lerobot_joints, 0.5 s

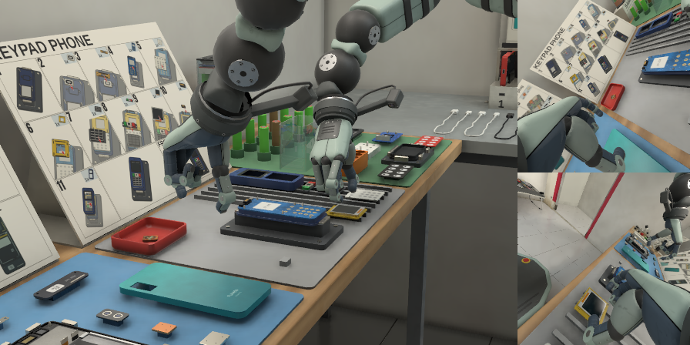R joints 105 33 60 107 31 -26 -94, 393 -34 28, -22 0 -98, -2 100 1, 31, tips 13 9 91, 13 70 91, 5 37 63, -8 34 56. L joints 152 35 8 126 12 7 -43, 475 236 96, 1 1 -100, -94 34 -1, 40, tips 12 -3 98, 13 -75 99, 5 -36 62, -8 -34 55. Torso joints 619. Base. Camera 62 909 354, 43 -86 -28, -90 -44 -2
{"right_j1.pos": 105.4, "right_j2.pos": 32.7, "right_j3.pos": 60.2, "right_j4.pos": 107.3, "right_j5.pos": 30.6, "right_j6.pos": -26.0, "right_j7.pos": -94.4, "right_grip.pos": 39, "right_thumb_x.pos": 12.6, "right_thumb_y.pos": 9.4, "right_thumb_z.pos": 91.1, "right_index_x.pos": 12.8, "right_index_y.pos": 69.6, "right_index_z.pos": 91.3, "right_middle_x.pos": 5.2, "right_middle_y.pos": 36.7, "right_middle_z.pos": 62.6, "right_ring_x.pos": -8.3, "right_ring_y.pos": 33.8, "right_ring_z.pos": 55.6, "left_j1.pos": 151.8, "left_j2.pos": 35.3, "left_j3.pos": 7.7, "left_j4.pos": 125.6, "left_j5.pos": 11.7, "left_j6.pos": 7.3, "left_j7.pos": -42.6, "left_grip.pos": 49, "left_thumb_x.pos": 12.4, "left_thumb_y.pos": -3.5, "left_thumb_z.pos": 97.8, "left_index_x.pos": 12.6, "left_index_y.pos": -75.4, "left_index_z.pos": 98.6, "left_middle_x.pos": 5.5, "left_middle_y.pos": -36.3, "left_middle_z.pos": 62.1, "left_ring_x.pos": -8.1, "left_ring_y.pos": -34.1, "left_ring_z.pos": 55.5, "t1.pos": 618.6, "forward.pos": 0.0, "left.pos": 0.0, "turn_left.pos": 0.0}

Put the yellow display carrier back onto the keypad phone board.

{"right_j1.pos": 102.6, "right_j2.pos": 31.7, "right_j3.pos": 58.6, "right_j4.pos": 106.0, "right_j5.pos": 28.8, "right_j6.pos": -23.9, "right_j7.pos": -95.7, "right_grip.pos": 39, "right_thumb_x.pos": 12.5, "right_thumb_y.pos": 9.0, "right_thumb_z.pos": 91.6, "right_index_x.pos": 12.7, "right_index_y.pos": 69.3, "right_index_z.pos": 91.6, "right_middle_x.pos": 5.2, "right_middle_y.pos": 36.7, "right_middle_z.pos": 62.9, "right_ring_x.pos": -8.3, "right_ring_y.pos": 33.0, "right_ring_z.pos": 55.4, "left_j1.pos": 151.9, "left_j2.pos": 35.3, "left_j3.pos": 7.7, "left_j4.pos": 125.6, "left_j5.pos": 11.7, "left_j6.pos": 7.3, "left_j7.pos": -42.6, "left_grip.pos": 49, "left_thumb_x.pos": 12.4, "left_thumb_y.pos": -3.4, "left_thumb_z.pos": 97.6, "left_index_x.pos": 12.5, "left_index_y.pos": -75.6, "left_index_z.pos": 98.6, "left_middle_x.pos": 5.5, "left_middle_y.pos": -36.3, "left_middle_z.pos": 62.2, "left_ring_x.pos": -8.2, "left_ring_y.pos": -34.1, "left_ring_z.pos": 55.6, "t1.pos": 618.6, "forward.pos": 0.0, "left.pos": 0.0, "turn_left.pos": 0.0}
